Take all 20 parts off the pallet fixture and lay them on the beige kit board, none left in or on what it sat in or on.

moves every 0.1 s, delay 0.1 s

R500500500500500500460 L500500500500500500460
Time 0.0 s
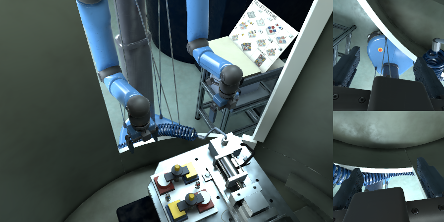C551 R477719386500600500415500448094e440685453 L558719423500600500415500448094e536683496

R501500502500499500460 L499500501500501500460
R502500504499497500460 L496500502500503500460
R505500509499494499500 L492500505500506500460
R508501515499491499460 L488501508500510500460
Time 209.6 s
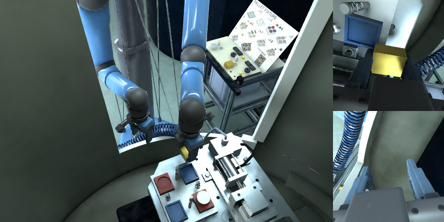C551 R474722397500600500580500440062e432683463 L517702369500600499452501588049e525661448

R510493492498502499507 L500513551499491500500
R517488486496504497500 L506513550498490501500
R524482481495506496500 L513513548497490501500
R530478476494507495500 L521513545498491500500
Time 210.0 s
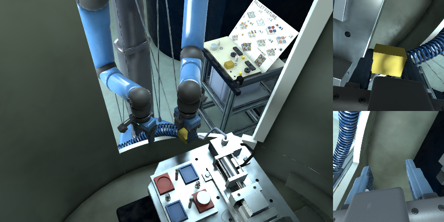C551 R479718394502600497578497437059e435684458 L518708392500600496440503580049e527676469

R534476472493507493500 L527513543500491500500
R535476469494508493500 L531513541501491500500
R534477468495508494500 L531512537501491500500
R532480466496508495500 L528510532502492500500
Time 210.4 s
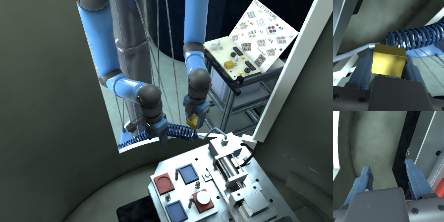C551 R493708382510599487569484429059e443685446 L530714411500600494429504570049e530683489

R530484463498508496500 L523507526502494500500
R528488461500508498500 L515504518501496499500
R526491459502508500500 L508502510501498499500
R524493458504508501500 L503501503501499500500
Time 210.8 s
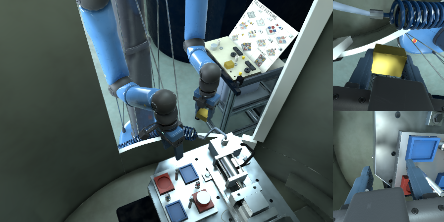C551 R507701365513598483559478422059e456683430 L540718423500600496423503563049e532685500

R524494458505508502500 L501499500
R523495459507507504500
R523495459508507505500
R523495460508508505500
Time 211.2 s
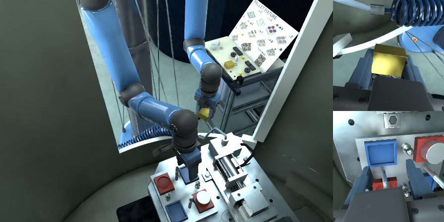C551 R519698344506599492549490413059e473669405 L541718423500600497422502563049e532685501

R521499463507508505500
R517507470504506503500
R511514479501504501500
R504519490
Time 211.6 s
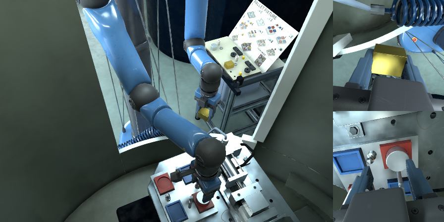C551 R527699330500600501540501408059e482657393 L541718423500600497422502563049e532685501

R500519498
R499515501
R499509502
R500504501
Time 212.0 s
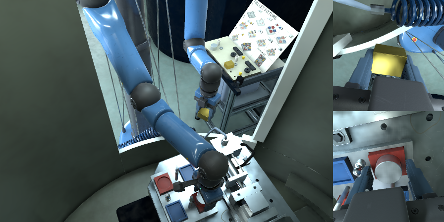C551 R529707327499600501538501408059e482655392 L541718423500600497422502563049e532685501

hold
hold
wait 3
R499499501
R498499501
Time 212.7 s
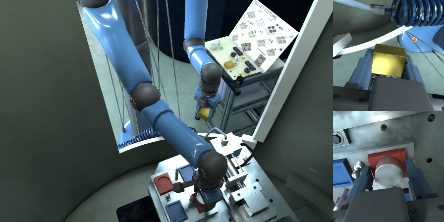C551 R529708327500600501539501408059e482655392 L541718423500600497422502563049e532685501

hold
hold
R500499500500500500472
hold
hold
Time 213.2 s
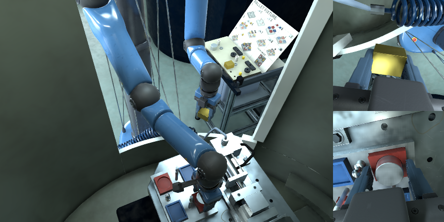C551 R528708327500600501539501408059e482656392 L541718423500600497422502563049e532685501

hold
hold
hold
hold
R500495501
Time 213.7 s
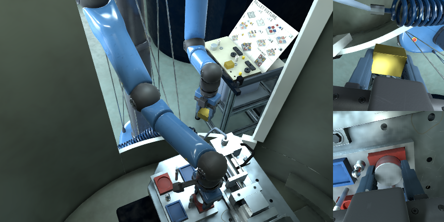C551 R528708327500600501539501408043e482656392 L541718423500600497422502563049e532685501

R499489501
R499480502
R498472504499499499500
R494474516498497498500 L499497501
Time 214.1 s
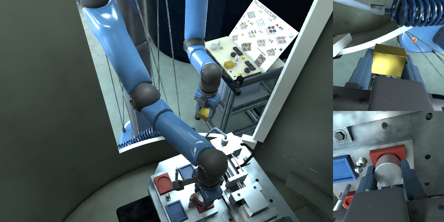C551 R528703328500600501539501408043e482656392 L541718423500600497422502563049e532685501

R487484531496495497500
R483494540492494495500 L499498501
R482498545490493493500
R480500548490492493500
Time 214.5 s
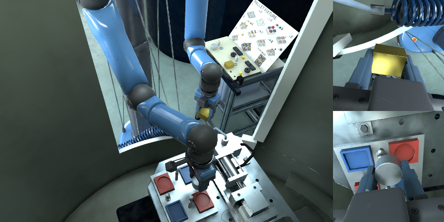C551 R523695341507599491546488412043e472671408 L541718423500600497422502563049e532685501

R478501548491491495500
R476505546494491497500
R473509544497492499500
R468514541499492501500
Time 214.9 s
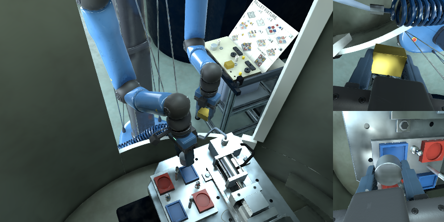C551 R514696360515597481554475420043e461680424 L540718424500600497422502563049e532685501

R465518538501492503500
R463521535503492505500
R462523533504492506500
R461524533505492507500
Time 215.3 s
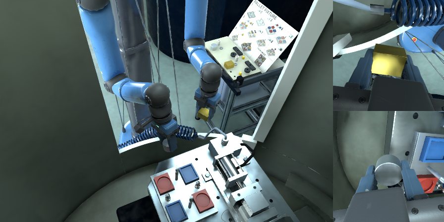C551 R499704377514598483565478427043e447685441 L540718423500600497422502563049e532685501

R461524533506492507500
R465521530506493507500
R471517525506494506500
R479513518505495504500
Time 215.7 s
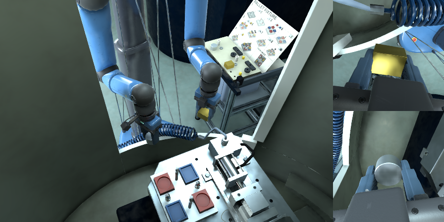C551 R483714391506600493574491434043e436684456 L540718424500600497422502563049e532685501

R487508512504497503500
R493503506
hold
hold
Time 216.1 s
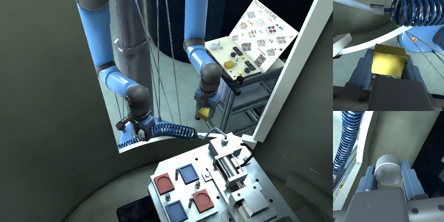C551 R476718397501600499578498437043e433683461 L540718424500600497422502563049e532685501

hold
hold
B500501501
B498504505
B494509512
